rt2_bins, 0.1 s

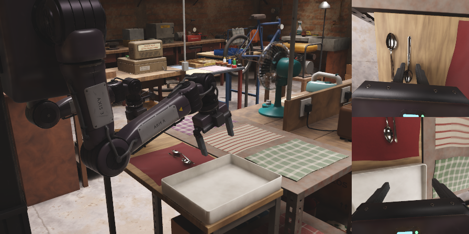R 510 -179 121, 31 0 -95, 95 0 31, 110. L 476 252 39, 13 -1 -99, -5 -100 0, 26. Base. Camera -176 -902 526, 56 77 -30, 80 -59 -3

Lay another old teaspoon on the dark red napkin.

0 128 128 128 128 128 128 0 128 129 125 128 131 131 194 128 128 128
